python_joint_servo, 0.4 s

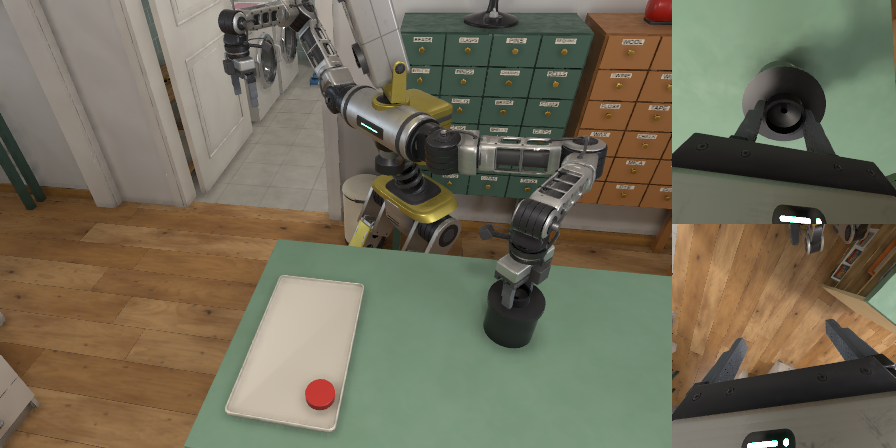R joints 5 132 17 107 -44 95 -156, 319 -339 307, 0 0 -100, 0 100 0, 110. L joints 80 128 -76 114 97 -98 78, 143 553 114, -9 0 -100, -100 -1 9, 51. Torso joints 379. Base. Camera 785 892 816, -41 -67 -62, -83 55 -4
right.servo_j([0.082, 2.295, 0.296, 1.865, -0.766, 1.663, -2.727])
right.gripper.move(0.110)
left.servo_j([1.390, 2.231, -1.332, 1.991, 1.686, -1.703, 1.355])
left.gripper.move(0.051)
torso.move(0.379)
base.move(0.000, 0.000, 0.000)

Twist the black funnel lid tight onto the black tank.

left.servo_j([1.423, 2.280, -1.361, 2.015, 1.684, -1.646, 1.327])
left.gripper.move(0.040)
